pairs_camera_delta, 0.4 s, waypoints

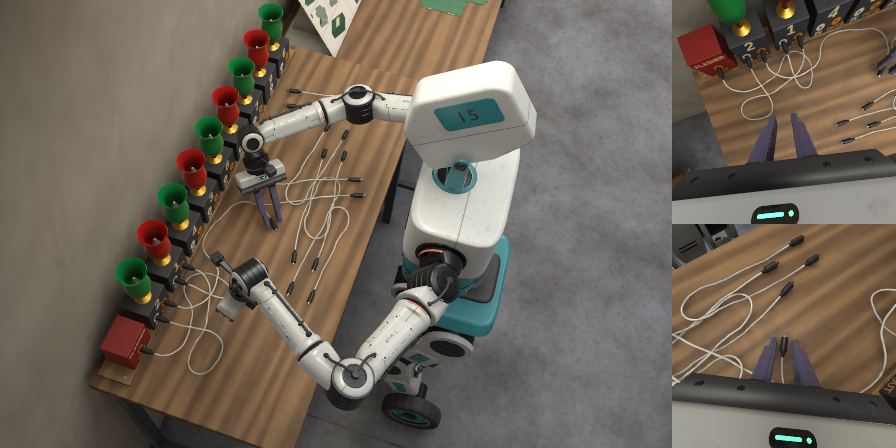R -177 -12 2048, 18 81 56, -90 37 -24, 26. L -247 198 1751, -27 35 90, 51 -74 44, 26. Base. Camera 1804, 3 -50 -87

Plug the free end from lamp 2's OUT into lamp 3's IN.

R: position x=+0 y=+5 z=+8 rotation rx=+0.1 ry=-0.1 rz=+0.2 grip=-26 | L: position x=+0 y=+0 z=+0 | base forward=+0 left=+0 turn_left=+0.0
